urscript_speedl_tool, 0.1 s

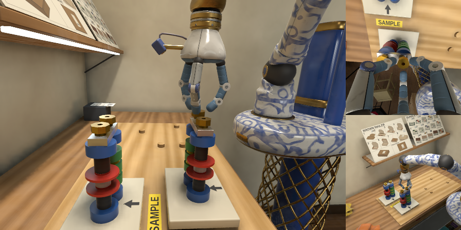R 60 85 427, 0 100 0, 35 0 94, 33, tips 0 -25 146, 21 12 146, -20 12 146. Base. Camera 300, 1 25 97, 100 -4 0

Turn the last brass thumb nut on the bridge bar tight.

speedl(in_tool([0.002, 0.002, -0.004, 0.00, 0.00, -2.05]), a=5)
rq_move(190)
set_thumb([0.000, 0.000, 0.000])
set_index([0.000, 0.000, 0.000])
set_middle([0.000, 0.000, 0.000])
set_base([0.000, 0.000, 0.00])
